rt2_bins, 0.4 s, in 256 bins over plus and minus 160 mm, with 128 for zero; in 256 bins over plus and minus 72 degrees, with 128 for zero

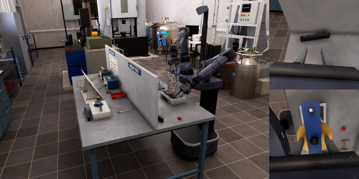R 370 103 310, 0 0 -100, 100 1 0, 60. L 503 399 179, 82 -7 -57, -8 -100 0, 40. Base. Camera 1308 1755 848, -29 -89 -36, -95 32 -4

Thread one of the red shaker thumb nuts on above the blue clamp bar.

0 128 128 142 128 128 128 117 129 132 122 129 134 128 133 128 128 128
